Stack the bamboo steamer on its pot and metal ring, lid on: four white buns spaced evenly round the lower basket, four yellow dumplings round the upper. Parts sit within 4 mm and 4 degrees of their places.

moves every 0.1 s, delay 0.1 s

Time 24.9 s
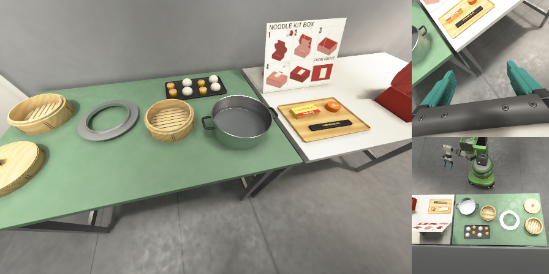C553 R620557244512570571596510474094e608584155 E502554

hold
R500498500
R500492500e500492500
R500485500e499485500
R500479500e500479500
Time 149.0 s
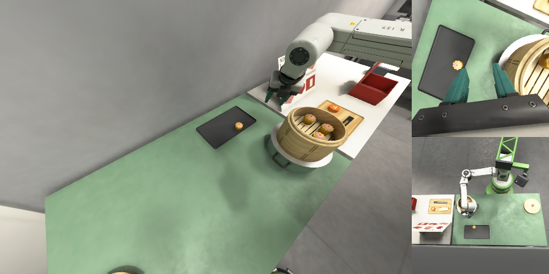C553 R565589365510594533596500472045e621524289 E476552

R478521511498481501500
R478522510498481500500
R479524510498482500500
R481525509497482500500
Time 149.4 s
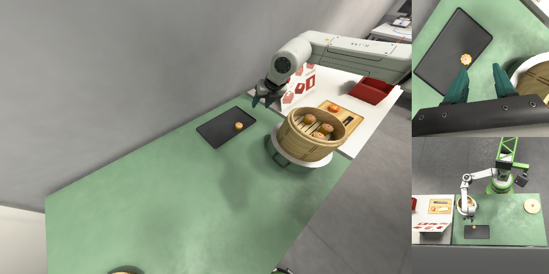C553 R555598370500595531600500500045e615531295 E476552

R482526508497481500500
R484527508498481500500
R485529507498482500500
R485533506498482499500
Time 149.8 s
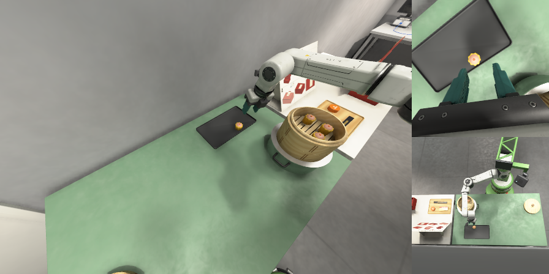C553 R548610374492596526596500528045e609538299 E476552

R486537506498484499500
R489535505499489500500
R493527503500495500500
R497514501
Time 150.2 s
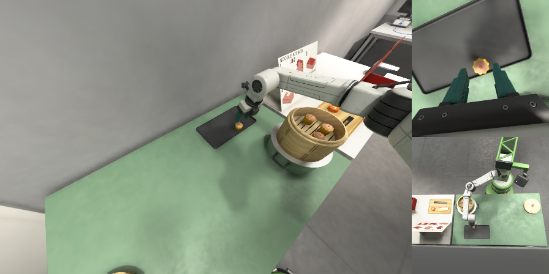C553 R543624376489597521589500546045e601548302 E476552

hold
R500500500500500500500
hold
hold
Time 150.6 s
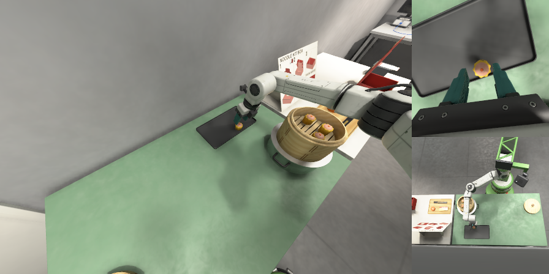C553 R542628376489597521588500547045e600550302 E476552

R501507501500501500500
R501515502500503500500
R501521501
R501521500501501500497
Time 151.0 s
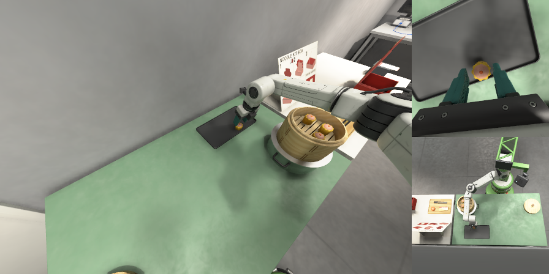C553 R542632377489597521589500545045e599552302 E476552

R500517500501501500496
R499511500
R500506500500500500500
hold
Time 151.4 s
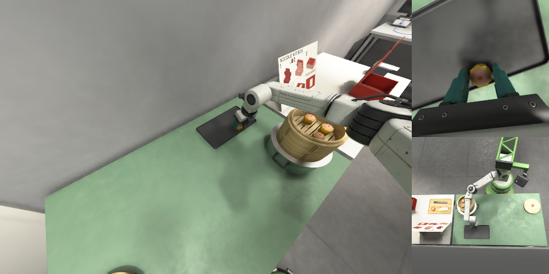C553 R542639377489597522590500544041e597556302 E476552

R500499499500500500497
hold
R500500500500500500497
hold
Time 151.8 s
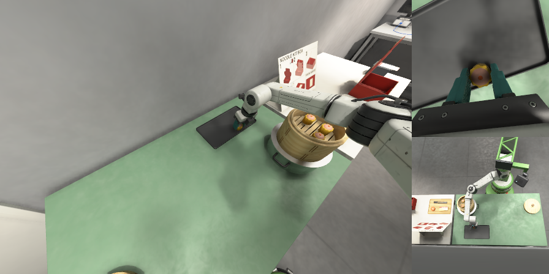C553 R542639377489597522590500544038e597556302 E476552

R500500500
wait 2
R500500500500500500497
R500500500500500500496
R500500500500500500509
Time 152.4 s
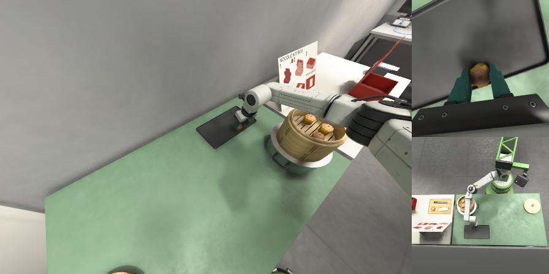C553 R542639377489597522590500544034e597556302 E476552

R500499500500500500497
R500499500500500500496
R500498500500500500509
hold
R500498500500500500509
hold
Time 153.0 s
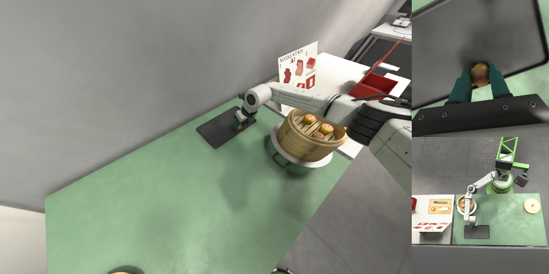C553 R542638377489597522590500544033e597556302 E476552

R500499500500500500497
R500500500500500500509
hold
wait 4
R500492499
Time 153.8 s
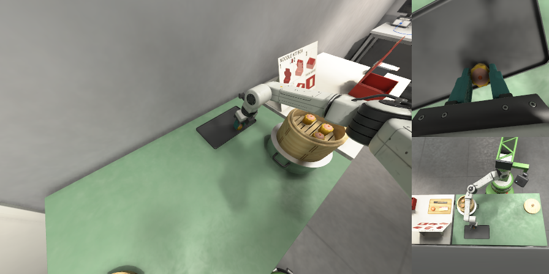C553 R542638377489597522590500544033e597556302 E476552

R500482499
R501470499500499500500
R503461498500498500500e512484498
R506454496500497500500e515479497
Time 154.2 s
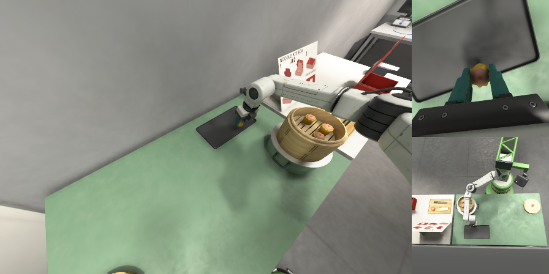C553 R542631376489597522589500545033e599552302 E476552

R508452494500496500500
R511452491499495500500
R515454487499495500500
R520456484500495500500
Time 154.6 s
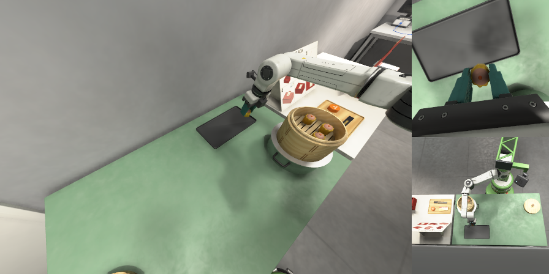C553 R546608373488597521586500551033e607541300 E476552

R524459482500495500500
R528464479499495500500
R530468476499495500500
R533473474499495500500
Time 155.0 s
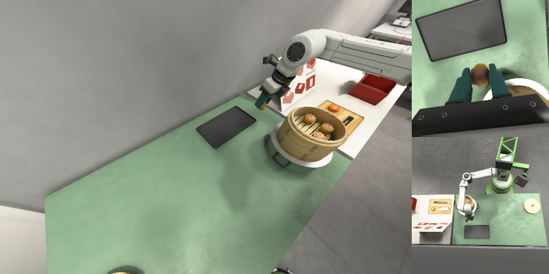C553 R557591365486597520582500557033e618531292 E476552

R536479472499495500500
R538485471500495500500
R539490469500495500500
R539496470499495500500
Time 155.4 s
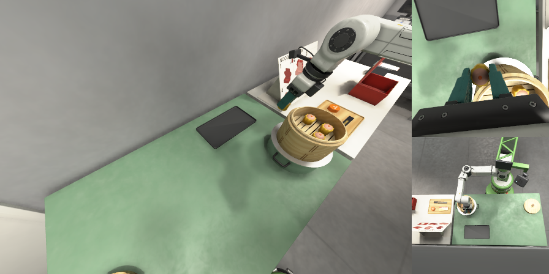C553 R573583352485597519578499563033e630527278 E476552

R537501472499496501500
R530505477
R521506484
R510504492
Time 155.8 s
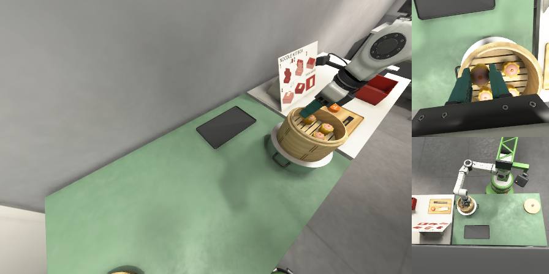C553 R587584341483597518575500567033e639528261 E476552

hold
R500500500500500499500
hold
R500500500
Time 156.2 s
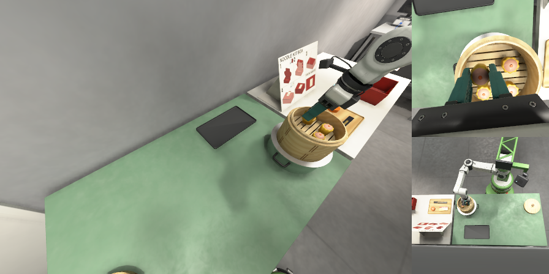C553 R589584340484597518575500567033e640529259 E476552

R500505499
R501512500
R501520500e500515499
R500524500
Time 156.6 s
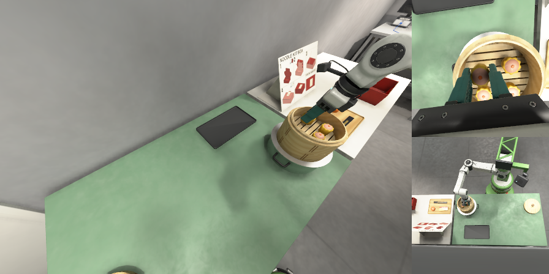C553 R589588340484597518575500567033e640530259 E476552

R500523500
R500519500
R500515500
R500510500500500500512
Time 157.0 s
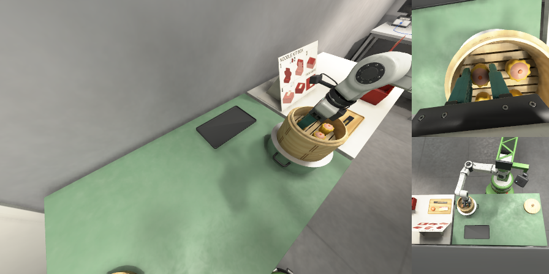C552 R590598344484597518575500566033e640536261 E476552

R500505499
hold
hold
hold
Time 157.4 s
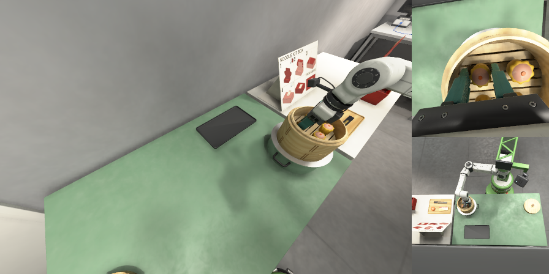C552 R590600344484597518575500566045e640538261 E476552

hold
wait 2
R500491500
R499480500500500500513
R497468497
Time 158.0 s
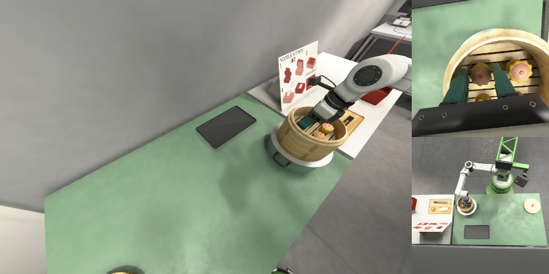C552 R590597344484597518575500566045e640537261 E476552

R492462493500499500500
R479469482500497500500
R466481472501495501500
R460491467501492501500
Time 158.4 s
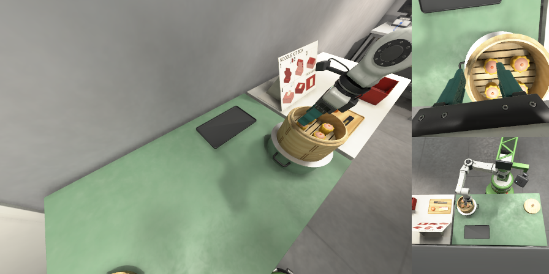C552 R584584338484597518573500568058e641529261 E476552

R459496466501489501500
R458500465501486502500
R458502465501484502500e498509505
R458504465500484502500
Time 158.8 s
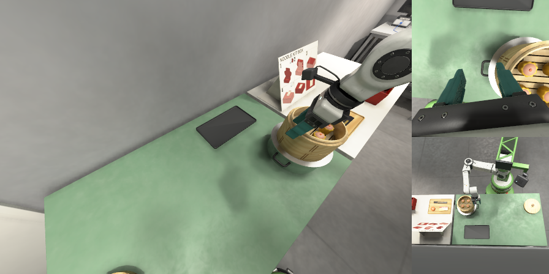C552 R566582323479596517560499580058e641527260 E476552

R458505465500484503500
R459505465501483503500
R459505465501483502500
R459506464500484502500
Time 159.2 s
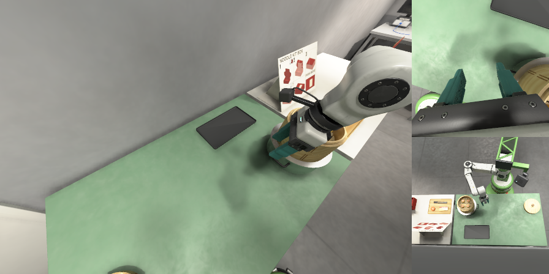C553 R547585304472595512537499593058e639532262 E476552

R459507464500484503500
R459508465500483503500
R459508465500483502500
R459508465500484502500
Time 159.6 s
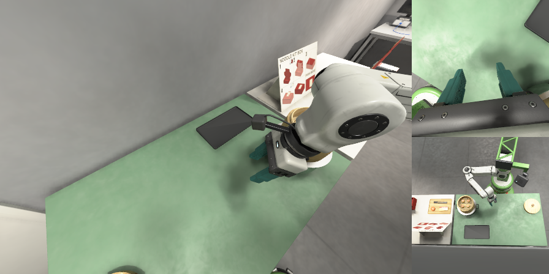C553 R529588289467594505513500599058e632535275 E476552

R460508464500484503500
R460509464500483503500
R460509465500483503500
R460509465499484502500
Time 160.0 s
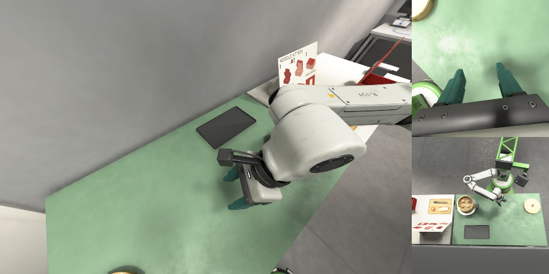C553 R511592273464593496488500599058e615540293 E476552

R460509465499484502500
R460510465499483503500
R461511464499483503500
R461511464499484502500
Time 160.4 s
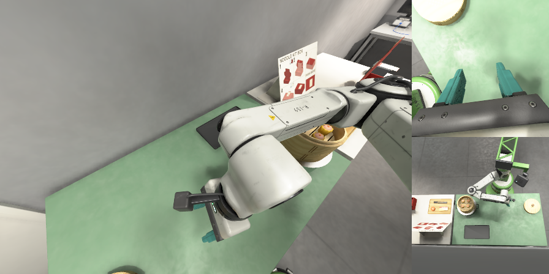C553 R494597258463592485464500593058e589547309 E476552

R461511465499484502500
R461511465499484502500e436518505
R461511465499484503500
R462512465498483502500
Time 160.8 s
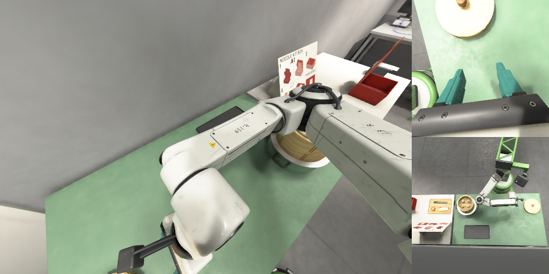C553 R476602242465590475442500582058e560554314 E476552

R462512465498483502500
R462513465498484502500
R462513465498485502500
R462514466499486502500
